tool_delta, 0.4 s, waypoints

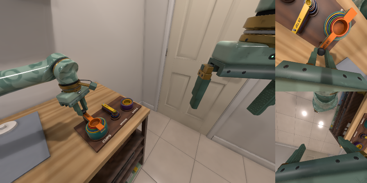R 189 135 150, 0 100 0, -99 0 15, 110. L -259 314 310, 0 100 0, -21 0 -98, 24. Base. Camera 413, 0 55 83, 100 0 0

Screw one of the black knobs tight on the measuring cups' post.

R500500500 L500500500500500500519 B500500500
